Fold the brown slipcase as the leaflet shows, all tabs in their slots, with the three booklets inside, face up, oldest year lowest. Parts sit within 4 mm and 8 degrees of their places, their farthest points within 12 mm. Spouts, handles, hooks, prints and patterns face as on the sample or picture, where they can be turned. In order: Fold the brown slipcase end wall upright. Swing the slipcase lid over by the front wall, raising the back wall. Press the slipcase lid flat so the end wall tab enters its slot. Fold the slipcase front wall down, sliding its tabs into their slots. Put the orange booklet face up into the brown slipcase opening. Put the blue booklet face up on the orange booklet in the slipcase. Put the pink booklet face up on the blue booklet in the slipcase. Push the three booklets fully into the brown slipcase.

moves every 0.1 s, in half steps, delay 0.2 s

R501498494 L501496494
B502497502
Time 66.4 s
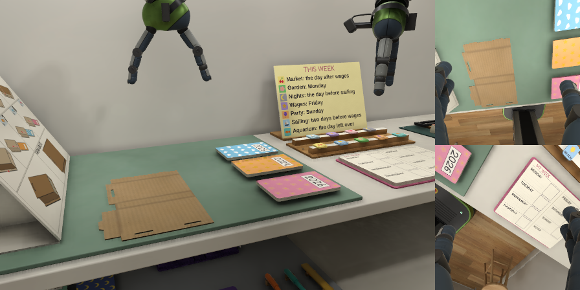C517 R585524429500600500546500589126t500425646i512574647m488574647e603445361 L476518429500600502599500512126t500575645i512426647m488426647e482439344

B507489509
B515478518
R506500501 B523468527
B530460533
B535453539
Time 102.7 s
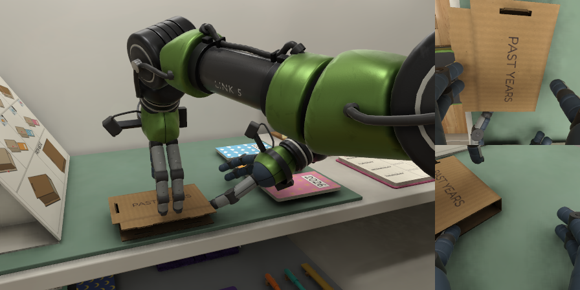C517 R500568401418549531529489595118t500431646i512567646m488567646e622507363 L477560384497600505467494594106t500562646i512439647m488439646e543510301

L498528504
L497528507503500500500
L497528507504500502500
L497526507
L497522507506500501500m500502501
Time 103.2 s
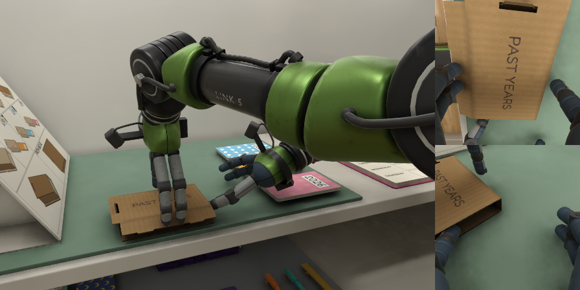C517 R500568401418549531529489595118t500431645i512567646m488567646e622507363 L477564384498600505465494594108t500562646i512437646m488437646e543510302

L497518507
L497514507i500503501m500503501
L496508508503500500500m500504502
L496504508500500500500i500505502m500505502
L494500509m500506502
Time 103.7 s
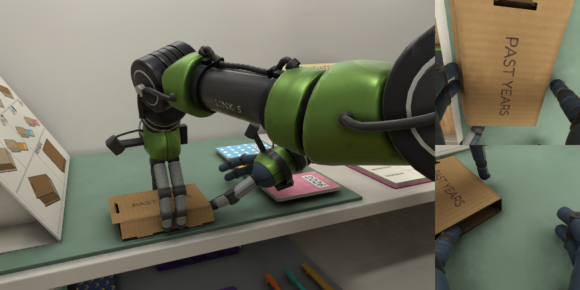C517 R500568400418549531529489595118t500432645i512567646m488567646e622507363 L477567385498600506465493594110t500562646i512436646m488436646e542510302

L496500508500500500500i500507502m500507502
L497500507500500500500t500496500i500504501m500503501
L498500504i500505501m500505501
L500502500t500494501i500507502m500507502
L500502497
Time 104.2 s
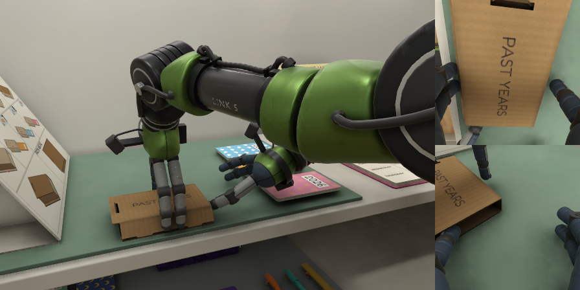C517 R500568400418549531529489595118t500432645i512567646m488567646e622508363 L477567386498600505465495594110t500561646i512434646m488434646e541510303

L501502494
L500500497500500500500
Rt500500501 L499500498499500498500
L498500501497500500500
L498500501497500500500
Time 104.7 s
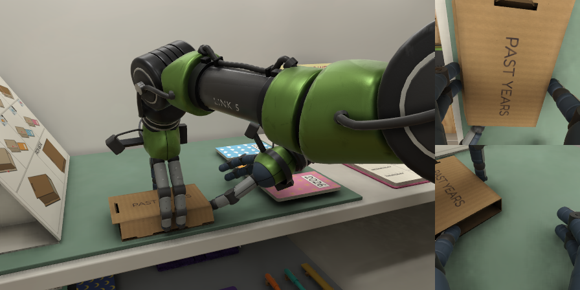C517 R500568400418549531529489595118t500432645i512567646m488567646e622507363 L477567385498600505465495594103t500557646i512437647m488436647e542510303

L500500503497500500500
L498498501496500498500
Lm500504500
Li500504501
hold
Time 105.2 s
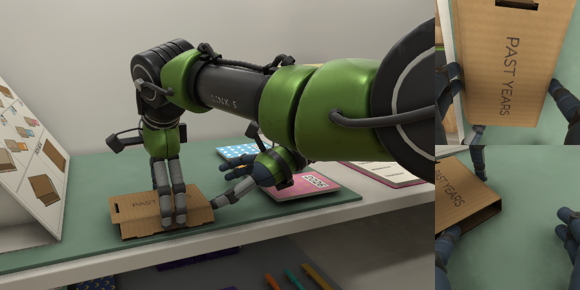C517 R500568401418549531529489595118t500431646i512567646m488567646e622508363 L477567385499600502465498594104t500557646i512437647m488436647e541510303

Lt500497500i500506501m500505501
Rt500501500
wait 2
Rt500501500 L498502504504500502500t500499500i500503500m500503500
L497504507508500504500t500500501i500499500m500499500
L496506508510502503500t500501500i500499500m500499500
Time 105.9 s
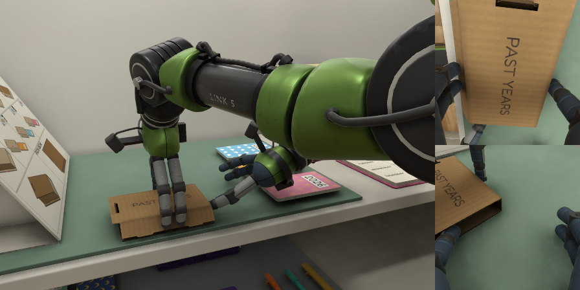C517 R500568401418549531529489595118t500432646i512567646m488567646e622507363 L477567385500600501465499594103t500557646i512437647m488437646e541510304

L496506508510502503500t500498500i500504501m500505501
Lt500495500i500508502m500509502
L498504504503500500500
L497502502500500500500
hold
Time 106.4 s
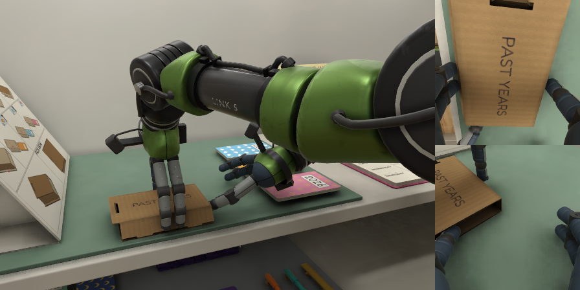C517 R500568400418549531529489595118t500432645i512567646m488567646e622507363 L477567386498600505466495594104t500555646i512434646m488434646e541510303

L497502502500500500500
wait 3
Rt500500501
hold
hold
L498500504500500500500
hold
L498498504497500500500i500506501
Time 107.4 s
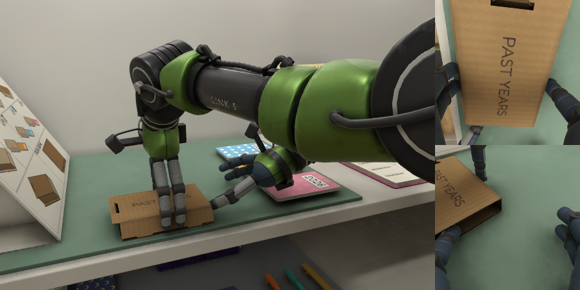C517 R500568401418549531529489595118t500432646i512567646m488567646e622507363 L477567386498600504465496594101t500554646i512435646m488435646e541510303

Rt500500499
L498496504497500500500
hold
hold
R505524497
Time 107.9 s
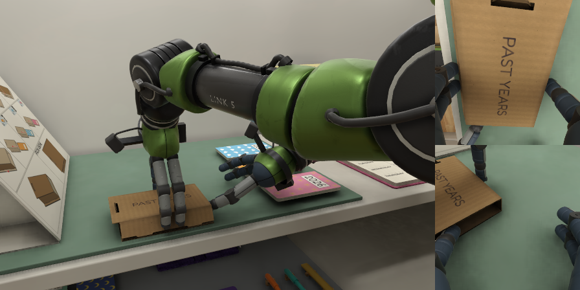C517 R500568401418549531529489595118t500432646i512567646m488567646e622508363 L477567386499600503465497594101t500554646i512435646m488435646e541510304

hold
Rt500500501
Lm500507501
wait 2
L496498505i500504501m500505501
L496498508t500499500i500501500m500502500
L494500509t500501500i500499500m500499500
L495500511t500499499i500505501m500506501
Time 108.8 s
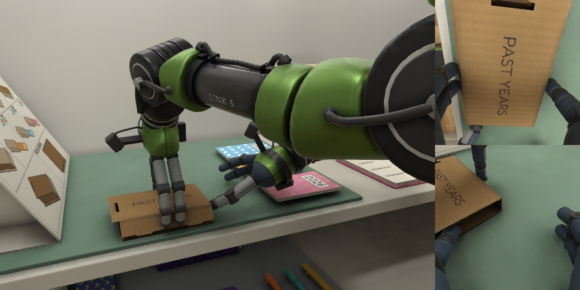C517 R500568401418549531529489595118t500431646i512567646m488567646e622507363 L477566386499600502465498594101t500554646i512435646m488435646e540510304

L494500509t500496500i500508502m500509503
L494500509t500496500
hold
L496498508m500510502
hold
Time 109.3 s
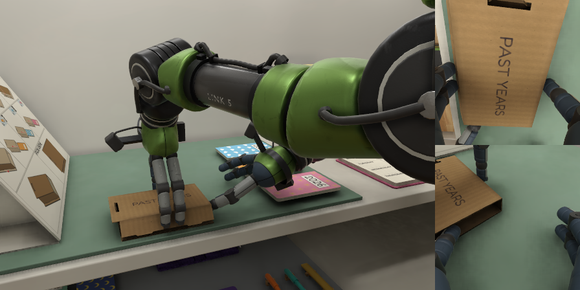C517 R500568401418549531529489595118t500432646i512567646m488567646e622507363 L476567387499600502465498594102t500551646i512432646m488432645e540510305

hold
hold
hold
hold
hold
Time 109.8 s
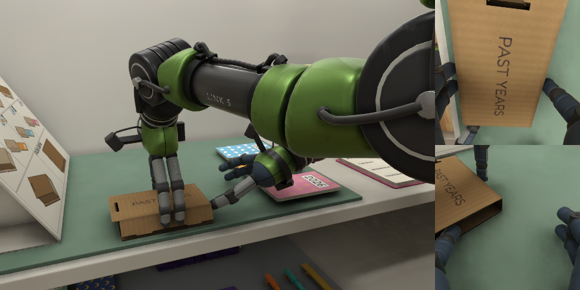C517 R500568401418549531529489595118t500432646i512567646m488567646e622507363 L476567387499600502465498594100t500550646i512433646m488433646e539510305

hold
hold
hold
hold
hold
L498498504
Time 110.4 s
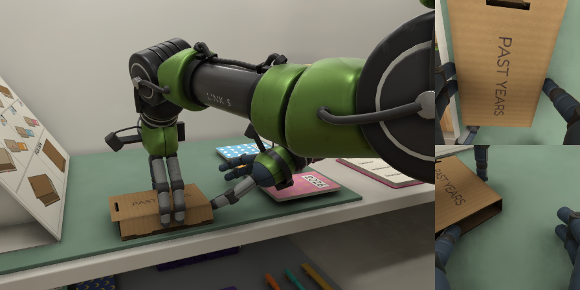C517 R500568401418549531529489595118t500432646i512567646m488567646e622507363 L476567387499600502465498594100t500550646i512433646m488433646e539510305

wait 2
Lt500499500i500508502
Rt500499500 Lt500498500i500509502m500510502
Lt500497500i500510502m500511502
Lt500496500m500512502
Lt500495500i500511502
L496498505t500494500m500513502
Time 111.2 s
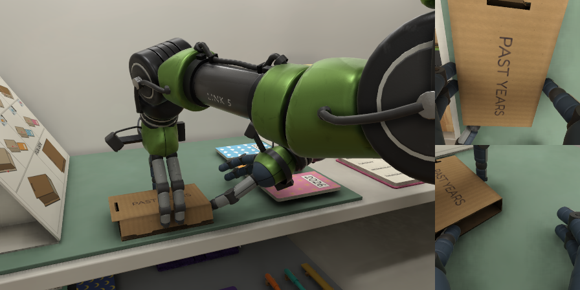C517 R500568401418549531529489595118t500432646i512567646m488567646e622507363 L476567387499600502465498594099t500550646i512434646m488434646e540510305

Lt500493500i500511502
Lt500492500i500511502m500513502
Lt500492500i500511502m500513503
Lt500487499i500515502m500517502
Lt500486499i500516502m500517502
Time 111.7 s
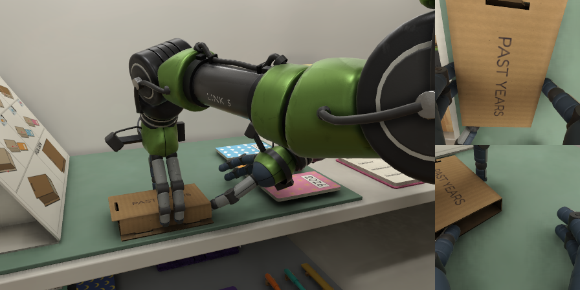C517 R500568401418549531529489595118t500431646i512567646m488567646e622507363 L476567387499600502465498594094t500548646i512437647m488437646e539510305

R505516497 Lt500486499m500518502
R508500497511502492500 Lt500485499i500517502m500519502
R516492501 Lt500484499
R529492506 Lt500483499i500518502m500520502
R535480507 L498498501
R535462504t500501500 Lt500481498i500519501m500521501
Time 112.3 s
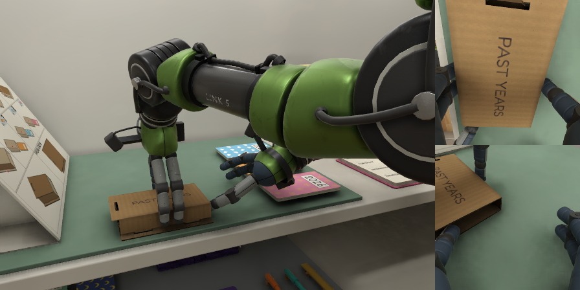C517 R501568401420550533530486594119t500431646i512567646m488567646e623508362 L476567388499600502465498594093t500547646i512437647m488437646e539510305

R517450496
R490450483 L503500498503502500500t500478497i500520501m500522501
R469462473 L503502498
R459478470 L503504498504502502500
R464494477
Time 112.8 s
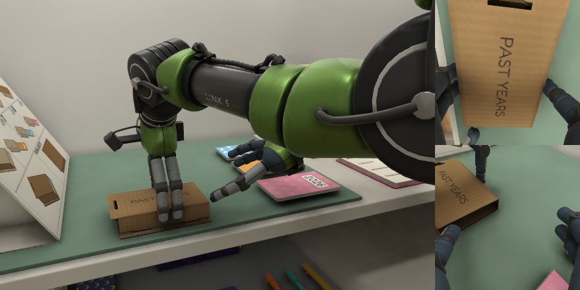C517 R504561400420550534529483594118t500432646i512567646m488567646e628509359 L476567388499600503466497594092t500549645i512439646m488439646e539510305

R474506484 Lt500478499i500518502m500520502
R489512491 L503504498
R495512496
Lt500477498
hold
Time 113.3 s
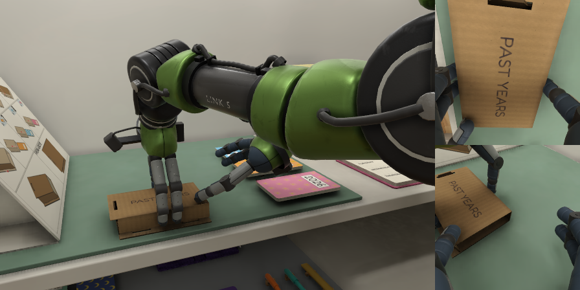C517 R499560397420550534530483594118t500432646i512567646m488567646e625508360 L475567388498600504466496594092t500549645i512440646m488440646e540510305

hold
Rt500499500 Lt500478499i500516502m500518502
L503502498t500490500i500508501m500509501
L505502497t500501500i500499500m500499500
R503508498 L504502495t500502500i500498500m500498500
R502508499 L505502494t500502500i500497500m500497500
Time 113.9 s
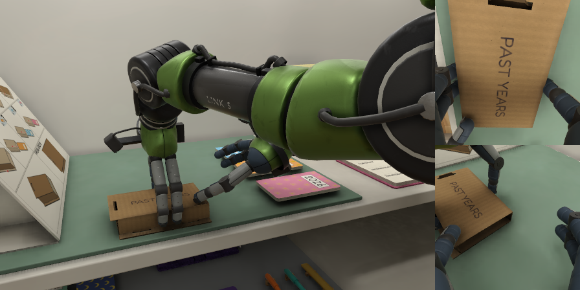C517 R498560397420550533529484594118t500432646i512567646m488567646e624508360 L476567388498600504466496594093t500549645i512440646m488440646e540510305

R503510498 L504500492t500502500i500497500m500497500
R504512499 Lt500502500i500498500m500498500
R504516499 Li500501500m500501500
R503518500 L502500496i500504500m500504500
Li500505500
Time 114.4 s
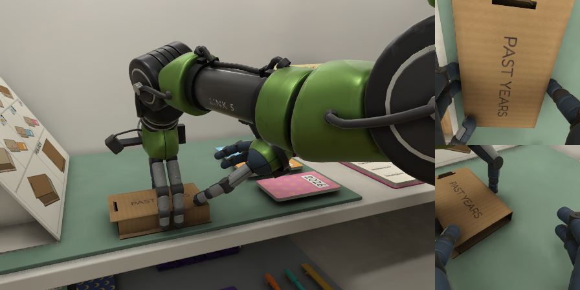C517 R498561397420550533529484594118t500431646i512567646m488567646e624508360 L476567387498600504466495594102t500555645i512436646m488436646e541510304

R503518498
Lt500498500
R503516498
Lt500497501
hold
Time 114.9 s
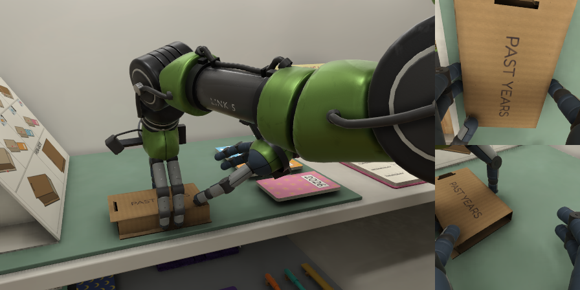C517 R498561397419549532529486595119t500431645i512567646m488567646e624508360 L476567387498600504466495594099t500556645i512440646m488439646e541510304

R503512498 Lt500499501i500499500m500499500
R503498500 L502498499499500498500t500510500i500494500m500495500
R506482505507502493500t500504500i500495500m500495500 L502500499496502498500t500512500
R514468517510498486500t500511500i500489500m500489500 L500498500t500511500i500496500
R525458529514494478500t500504501i500497501m500497501 Lt500504500m500499501
R536458540518488470500t500509501i500494501m500494501
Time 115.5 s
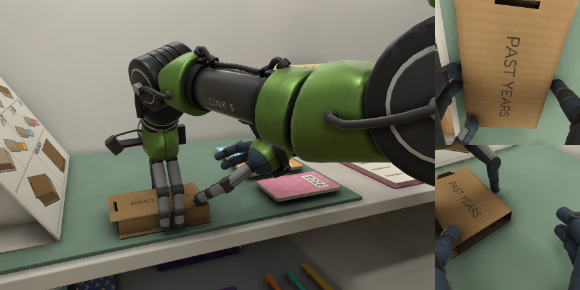C517 R499561397420551533529485594115t500433646i512565647m488565647e624508360 L476568386499600503466497594112t500565646i512436646m488435646e541510304

R545464546519484462500t500502500i500497500m500497500 L500498497t500498500
R549470551521482458500i500497499m500497499 L492498496m500501500
R548472554522482455500i500502499m500502499 L483500493
R548474554522484455500t500505500i500498500m500498500 L473502490497500500500
R546476551522480455500t500502500i500499500m500499500 L469502488
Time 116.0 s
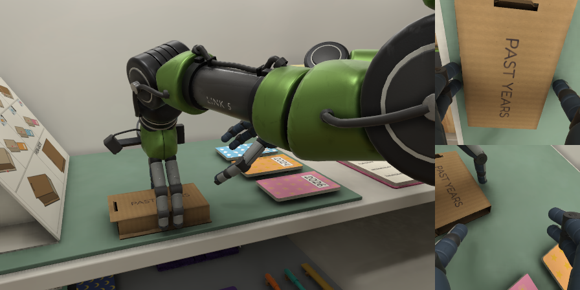C517 R506554405429563533516469594099t500441646i512557647m488557647e624508362 L476567386499600502467497594113t500566646i512435646m488435647e540510304

R537480538533466457500t500503500i500496500m500496500 L467502489497500500500
R524488523545448460500t500499500i500499500m500499500 L472502488497500500500t500496500i500505500m500504500
R511494509560428460500 L479500491t500489500i500513500m500512500
R506498501570414457500i500501500m500501500 Lt500489500m500512500
R502498499575406454500 Li500501500m500506500
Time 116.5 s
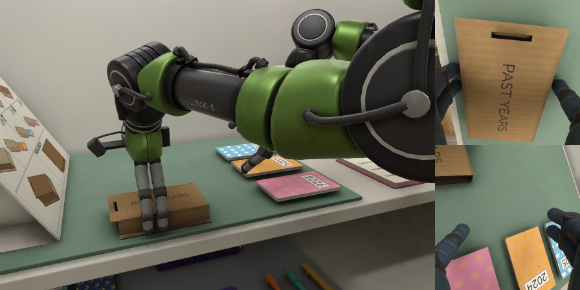C517 R513551413441574534485449585095t500443646i512556647m488556647e618506366 L470568384500600501467499594109t500564646i512438646m488437647e538510307

R503498498577402453500 Lt500497501i500502501
R502498499578400451500 Lt500493501i500507501m500505501
R503498498579400453500 Lt500489501i500511501m500510501
R503498498581400452500
R503498498581400452500 Lt500487500i500511500m500511500
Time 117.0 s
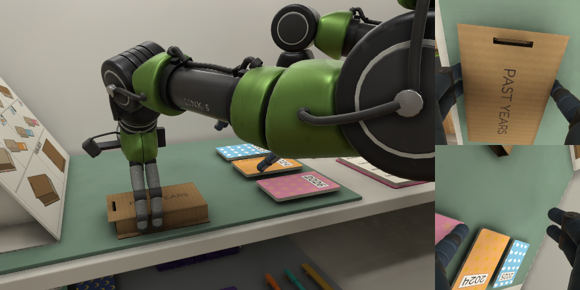C517 R513550413442574534430433525096t500443646i512556647m488556647e612505365 L468568384500600500467500594095t500556646i512445647m488444647e537510307

R503498498581400452500
R504498499579400453500 L503500500m500511501
R504498499575406456500
R506500501567414459500 L503502500
R515502514548430463500
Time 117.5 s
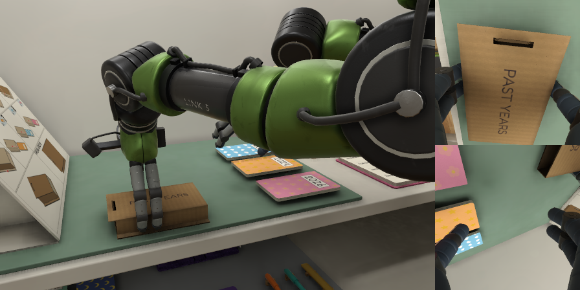C517 R513550413442574534424466444096t500443646i512556647m488556647e614506361 L468568384500600500467500594093t500555645i512445646m488445647e537510307

R526508526527442466500
R534510537511454467500
R540512543502458469500
R541514544500460468500 L502500499500500500500
R541512544498460467500
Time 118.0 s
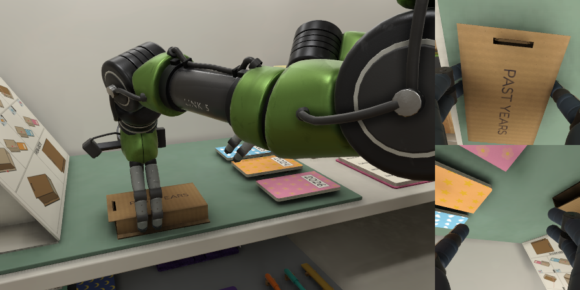C517 R516552417446580528453499412096t500443646i512556647m488556647e620507359 L468568384500600500467500594093t500555645i512445646m488445647e537510307

R539512544498460467500
R539512544500460468500
R539514544500460468500
R541514544500460468500
R539512544498460467500
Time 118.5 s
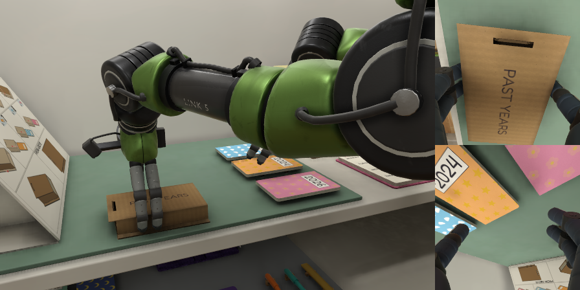C517 R524555425459590514479505402096t500443646i512556647m488556647e620507362 L468568384500600500467500594093t500555645i512445646m488445647e537510308

R539512544498460467500
R539512544500460466500
R540514543501460467500
R539514544500460468500
R537514542500462468500
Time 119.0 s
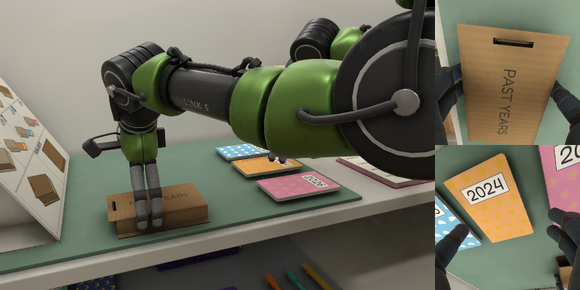C517 R531558433478597504507506400096t500443646i512556647m488556647e618506366 L468568384500600500467500594093t500555645i512445646m488445647e537510308

R535514539498464470500
R530510532499468474500
R522508521499478481500
hold
hold
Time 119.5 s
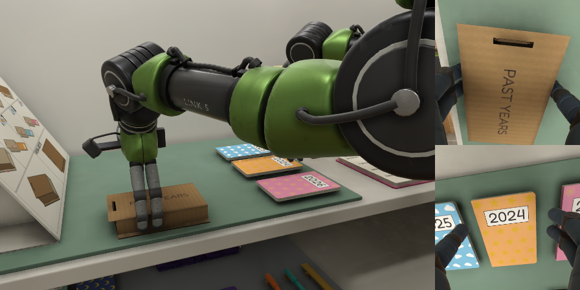C517 R538561441497600500531501405096t500443646i512556647m488556647e615504371 L468568384500600500467500594093t500555645i512445646m488445647e537510308

hold
hold
hold
R502516499
R503532498
R503546498
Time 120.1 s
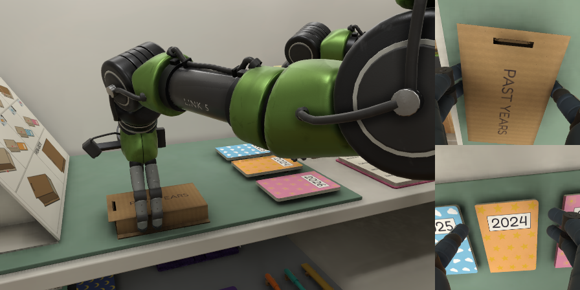C517 R539561442500600500534500406096t500443646i512556647m488556647e614504373 L468568384500600500467500594093t500555645i512445646m488445647e537510308

R505548497
R503536498
hold
hold
R502502499t500503499i500496500m500496500
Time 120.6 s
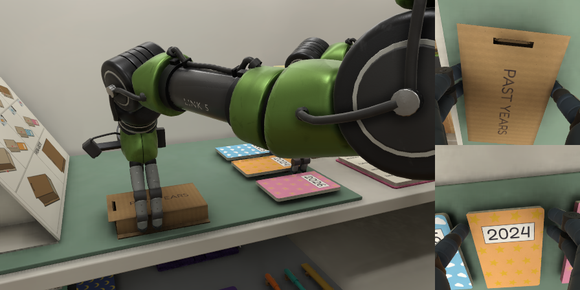C517 R539568441500600500534500406096t500443646i512556647m488556647e614504373 L468568384500600500467500594093t500555645i512445646m488445647e537510308

Rt500510499i500488500m500488500
Rt500511500
R503500500t500502500i500497500m500497500
Rt500507501i500495501m500495501
Rt500515500i500489500m500489500
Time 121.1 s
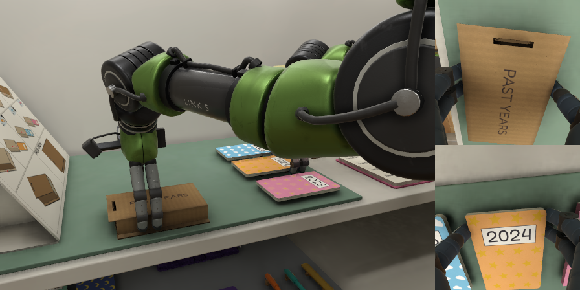C517 R539569441500600500534500406085t500448645i512551646m488550646e614504373 L468568384500600500467500594093t500555645i512445646m488445647e537510308

Rt500520499i500485500m500486500
Rt500518499m500485500
Rt500519499i500483500m500483500
Rt500518499
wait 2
R502486499
R499474496
R494466477502500499500
R485468452503502498500
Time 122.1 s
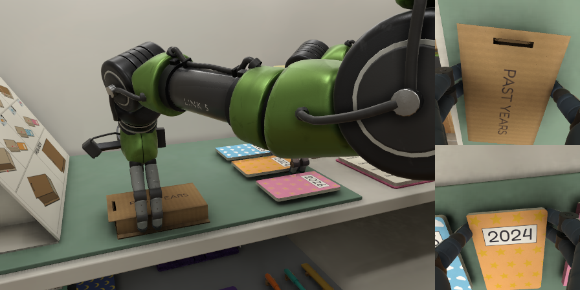C517 R539569441500600500534500406083t500450645i512551647m488551647e614504373 L468568384500600500467500594093t500555645i512445646m488445647e537510308

R476476421503502493500
R466484397504502492500
R461490383503502490500
R462494378503502490500
R468498380
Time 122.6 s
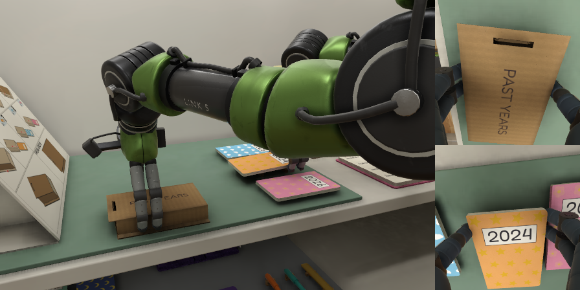C517 R536564432503600501533500406083t500450645i512551647m488550647e614505369 L468568384500600500467500594093t500555645i512445646m488445647e537510308

R474500388501502494500
R482502407
R486500429500500497500
R493500456
hold
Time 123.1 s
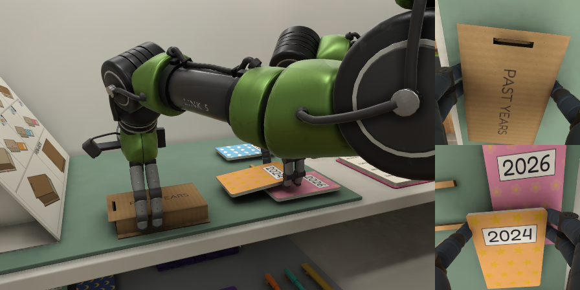C517 R530564410508600503532501405083t500450645i512551647m488550647e613505363 L468568384500600500467500594093t500555645i512445646m488445647e537510308

hold
hold
hold
R487500492
R471504487499500498500
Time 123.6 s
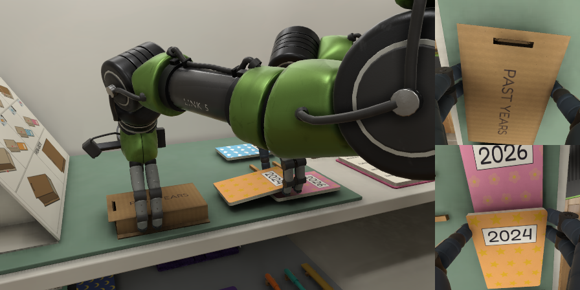C517 R529564405508600503533500405083t500450645i512551647m488550647e613505361 L468568384500600500467500594093t500555645i512445646m488445647e537510308

R454506481
R446508480
R446506480
R449506480
R449508480500498503500
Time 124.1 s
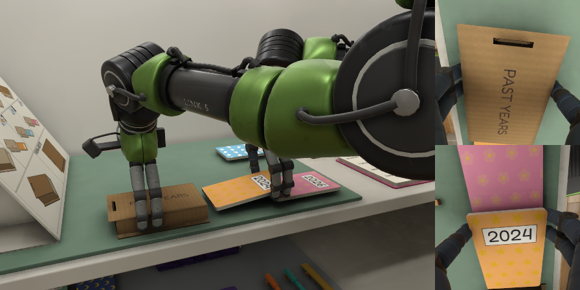C517 R522565402509600503533500405083t500450645i512551647m488550647e607503362 L468568384500600500467500594093t500555645i512445646m488445647e537510308

R447510481499498506500
R440512479499500508500
R437514477497500510500
R434512476497500512500
R434510476495500511500
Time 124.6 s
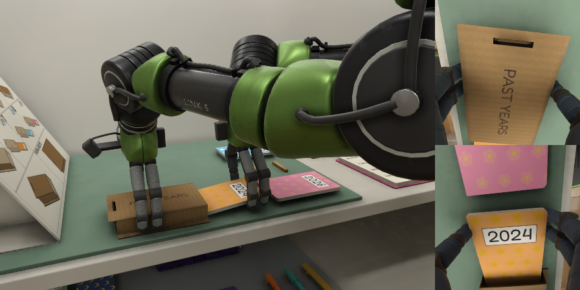C517 R511568399507600502533500406083t500450645i512551647m488550647e598499362 L468568384500600500467500594093t500555645i512445646m488445647e537510308

R438508478497500510500
R446506480t500514500i500487500m500487500
R462504485499500506500t500505500i500496500m500496500
Rt500499500i500501500m500501500
Rt500498500i500502500m500502500
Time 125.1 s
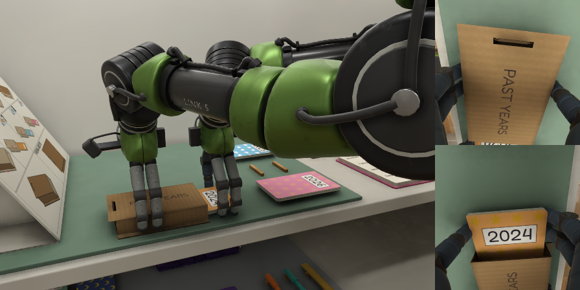C517 R499569395502600500533500406083t500450645i512551647m488551647e587493363 L468568384500600500467500594093t500555645i512445646m488445647e537510308

Rt500497500i500503500m500503500
Rt500496500i500504500m500504500
Rt500492500i500508500m500508500
Rt500494500i500509500m500509500
Ri500509500m500509500
